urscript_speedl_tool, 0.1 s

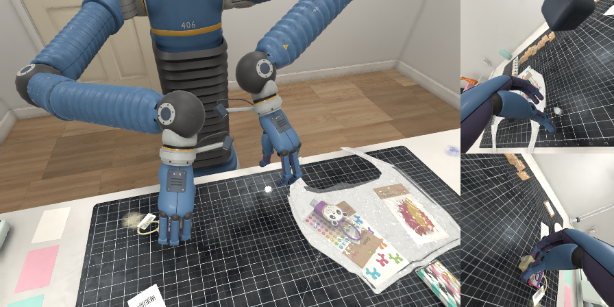R -114 482 290, -20 98 4, 7 5 -100, 30, tips 15 16 144, 23 61 142, 6 60 142, -10 68 137. L 97 464 422, 0 100 0, -58 0 81, 55, tips 15 -5 144, 23 -75 142, 7 -75 142, -9 -32 70. Camera 1290, -1 69 72, 100 1 0

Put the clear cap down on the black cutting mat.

speedl(in_tool([0.055, -0.004, 0.051, 0.00, 0.00, 0.00]), a=5) # right
rq_move(222) # right
set_thumb([0.000, 0.000, 0.000]) # right
set_index([0.000, 0.000, 0.000]) # right
set_middle([0.000, 0.000, 0.000]) # right
set_ring([0.000, 0.000, 0.000]) # right
speedl(in_tool([-0.129, 0.054, -0.172, 0.00, 0.00, 0.40]), a=5) # left
rq_move(118) # left
set_thumb([0.000, -0.010, 0.003]) # left
set_index([0.000, 0.000, 0.000]) # left
set_middle([0.000, 0.000, 0.000]) # left
set_ring([0.000, 0.000, 0.000]) # left
